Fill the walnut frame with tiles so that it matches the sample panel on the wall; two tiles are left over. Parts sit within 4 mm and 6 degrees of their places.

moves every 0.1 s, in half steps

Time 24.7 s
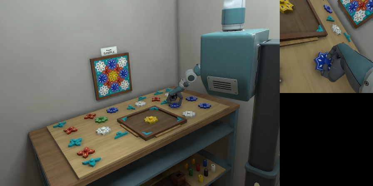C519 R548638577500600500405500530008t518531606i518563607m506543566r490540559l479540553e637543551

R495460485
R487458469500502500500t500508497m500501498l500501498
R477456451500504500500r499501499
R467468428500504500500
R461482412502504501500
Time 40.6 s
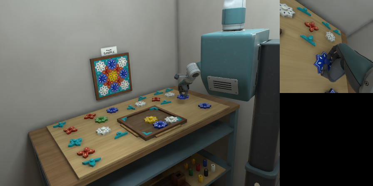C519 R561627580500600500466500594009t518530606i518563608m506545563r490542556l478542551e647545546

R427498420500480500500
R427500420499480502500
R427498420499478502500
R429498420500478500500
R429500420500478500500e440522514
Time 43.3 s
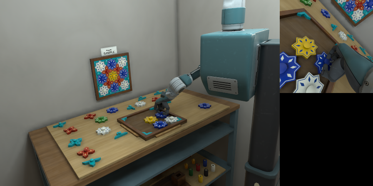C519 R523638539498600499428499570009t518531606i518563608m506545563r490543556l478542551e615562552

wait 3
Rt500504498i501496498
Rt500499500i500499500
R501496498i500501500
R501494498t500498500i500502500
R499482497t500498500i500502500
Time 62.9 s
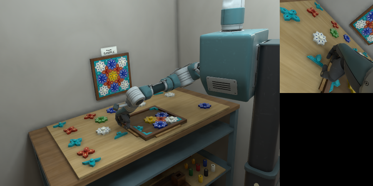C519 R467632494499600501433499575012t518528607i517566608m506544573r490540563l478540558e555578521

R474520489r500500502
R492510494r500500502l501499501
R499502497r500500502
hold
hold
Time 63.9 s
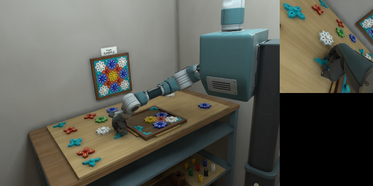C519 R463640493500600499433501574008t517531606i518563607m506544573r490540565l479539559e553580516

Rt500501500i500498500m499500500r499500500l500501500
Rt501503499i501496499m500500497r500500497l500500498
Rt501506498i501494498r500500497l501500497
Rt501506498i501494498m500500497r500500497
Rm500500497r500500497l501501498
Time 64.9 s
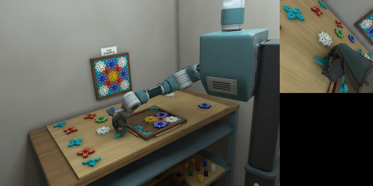C519 R463637493500600500433500574004t518534606i518560608m506544565r490541558l479540553e553579517

R521460502t501506498m500501498r500501498l500501498e507482525
R546460509
R573466518
R595478521500502500500r499501499
R609490524e578504557
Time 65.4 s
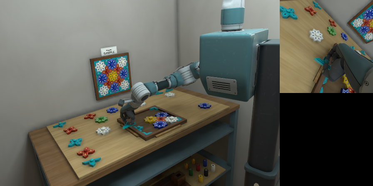C519 R478628496500600500433500575004t518534606i518560608m506545563r490542556l478541551e562578528

R611496525e583500555
R612500523501502498500e586500549
R613500521e591500542
R610500522e594496539
R610502522e598490535
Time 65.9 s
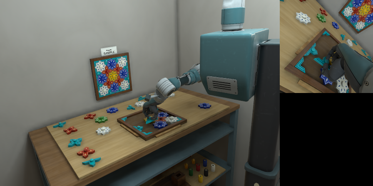C519 R505627503499600500434500575004t518534606i518560608m506545563r490542556l478541551e587578541

R604504522501502498500e597488528
R590506518e587486519
R569514512e571490512
R543520507e548496505
R523518503e527498503
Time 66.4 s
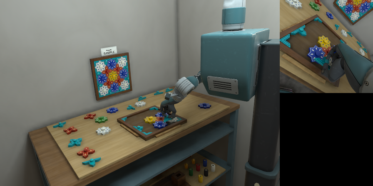C519 R529630509500600500435500576004t518534606i518560608m506545563r490542556l478541551e607575546

R509508499
hold
hold
R499506497501504498500
R499512497500506496500
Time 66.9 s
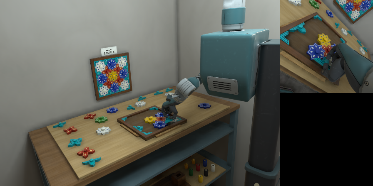C519 R530632509501600500436500577004t518534606i518560608m506545563r490542556l478541551e608576546

R499514497
R499514497
R502514496
R502512496
R499512497500498500500
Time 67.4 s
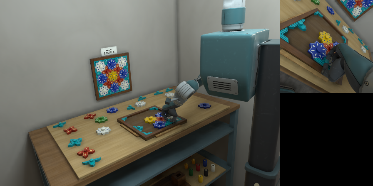C519 R530636509502600499437502578004t518534606i518560608m506545563r490542556l478541551e607577545

R499514497500496500500
R502512496
R502510496
hold
hold
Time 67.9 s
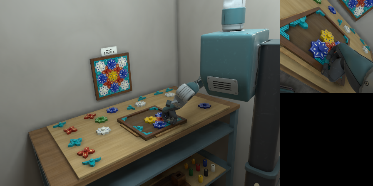C519 R530639509502600499436502576004t518534606i518560607m506545563r490542556l478541551e608578544

R501502498
hold
Rt500505498i501495497
Rt500502499i500498499
Rt500499500i500501500
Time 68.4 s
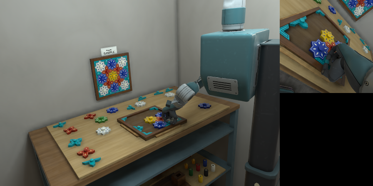C519 R530639509502600499436502576005t518533606i518560607m506545563r490542556l478541551e608578544

Rt500499500
R499498497
R499484497t500499500i500501500
R501468498t500497500i499503500
R509462504502504501500
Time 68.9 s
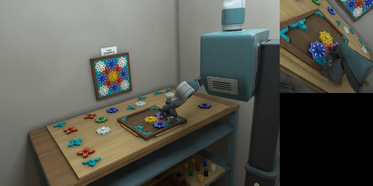C519 R531635509502600499436502577009t518530606i518563607m506545563r490542556l478541551e608577545

R519464512502510501500i500503500m500499504r500498502l500499502e516478513
R534472527500516500500t499495500i499505500m500500506r500498506l500499503e535472515
R551480543500522500500m500500506e556470511
R564488555500526500500m500500506l501499505e575468508
R572494561502526501500m500499505r500500502e583460504
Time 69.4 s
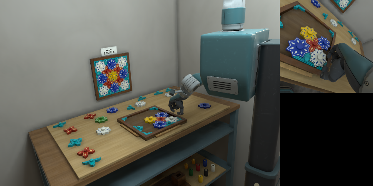C519 R543629520501600499451501587017t517525606i517568607m506544571r490540562l478540556e620570547

R574498561502526501500r500500502l501499504
R574498561500526500500m500500502r500500502l500500502
R573498563501526498500r500500502
R572498565503528499500r500500502l500500501
R573498563502528501500
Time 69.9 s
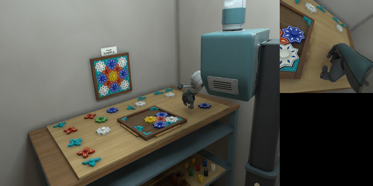C519 R563629538501600500475501597017t517525606i517569607m506544574r490540565l478539559e641559546

R573498563502526501500
R575498564502526501500
R573498563500526500500
R574500561500526500500
R571502563502526501500
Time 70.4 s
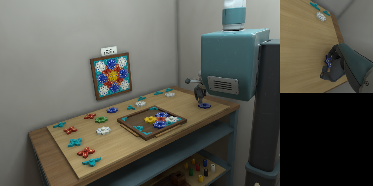C519 R582629555500600499496501600017t517525606i517569607m506544574r490540566l478539560e657545540

R568510559502526501500
R561520552501526498500
R542528535501524498500
R521530517502520501500
R509520504
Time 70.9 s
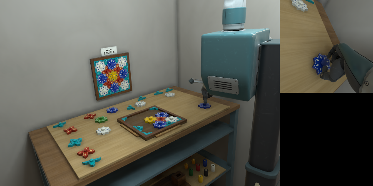C519 R595635567500600500519500598017t517525606i517569607m506544574r490540566l478539560e661542538

hold
hold
R499498497
hold
hold
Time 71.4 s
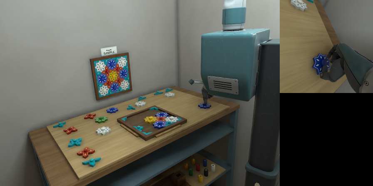C519 R595636567500600500520500598017t517525606i517569607m506544574r490540566l478539560e661542538

hold
R499498497
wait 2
R501514498500502500500
R501528498t500503500i500498500
R501526498t500502500
R499518497t500504499i500496499m500500498r500500498l501500498
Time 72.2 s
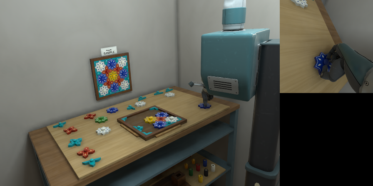C519 R595640567500600500521500598014t517526606i517567607m506544574r490540566l478539560e659544539

R500508496t500499500i500500501m499500500r500500501l501500500
Rt500502499i500498499m500500499r501500500l500500499
Rt501505499i501495499m500500497r500501498l500500498
Rr500500497l501500497
Rt501505498i501495498m500500497r500500497
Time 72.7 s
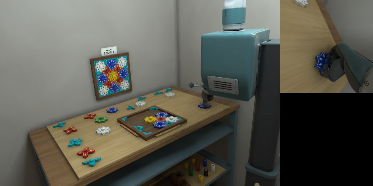C519 R596641567500600500521500598009t517530605i518564607m506544571r490541564l479539557e659545539

R499496497t500505498i500495498m500500497r500500497l501501498
R499486497t501506498i501494498m500500497r500500497l500500498
R499472497t500505499m500500497r500500497l500500498
R498464495500498500500t500503499i501496499m500500497r500500497l500500498
R494460493500494500500t500502499i500497499m500500497l500501498
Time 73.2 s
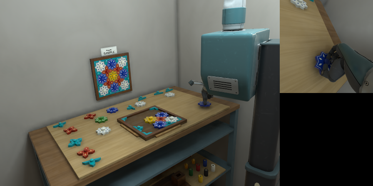C519 R595638567500600500520500598008t518531606i518563607m506544566r490540559l479539554e660543538

R476454485500488500500t500503499i500496499m500501498r499501498
R455452477500484500500t500504499i500495498l500501499
R432464465500482500500t500504498i501494497m500501499r500501499l500501499
R415480455500482500500t500505498r500501499e456534527
R405492452500482500500t500506497i501493496l500501499
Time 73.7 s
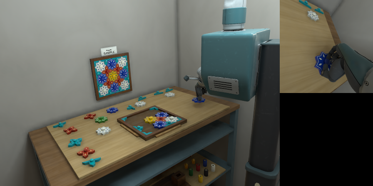C519 R581627560500600500506500600009t517531606i518563608m506545563r490542557l478541552e656545541

R405496453500482500500m500500499r500501499
R408500451500482500500t501508497i502492496r500501499
R408500450500482500500
R405500452500482500500
R405498452500482500500e415540516
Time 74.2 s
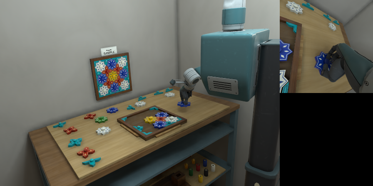C519 R558627549500600500491500600009t517531606i518563608m506545563r490543556l478542551e636560548

R407498452500482500500e412532513
R407498452500482500500
R405500452499482502500
R406500450499482502500
R408500451500482500500e410522493
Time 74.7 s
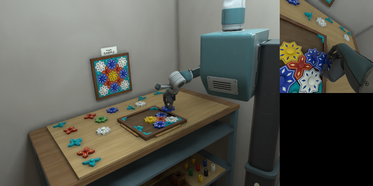C519 R530627535500600499472501596009t518531606i519563608m506545563r490543556l478542551e611569549

R407498452502482501500e409514490
R405498452501482503500e413512485
R405498452499482502500
R408500451500482500500
R409500453500482500500
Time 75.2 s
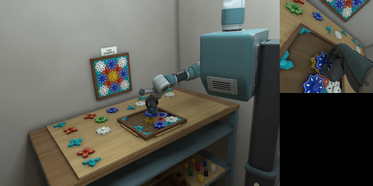C519 R504627523500600500457500590009t518531606i519563608m506545563r490543556l478542551e586573544

R416504456499482502500e431502473
R431510462499482502500e445498477
R453516474499484502500
R472518484499488502500
R490512492499492502500
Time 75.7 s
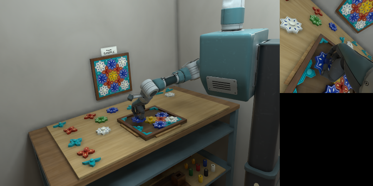C519 R488630515500600500444500583009t518531606i519563608m506545563r490543556l478542551e574574538

hold
R501498498502500501500
hold
hold
hold
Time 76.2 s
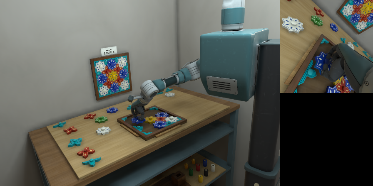C519 R488631514500600500443500582009t518531606i519563608m506545563r490543556l478542551e574574538

hold
R502498496
R502500494
hold
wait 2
R500504496503502499500
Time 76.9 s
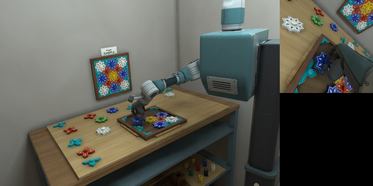C519 R488631514500600500443500582009t518531606i519563608m506545563r490543556l478542551e574574538

R500510496505506498500
R500514496
R500514496
R501512498
R501512498
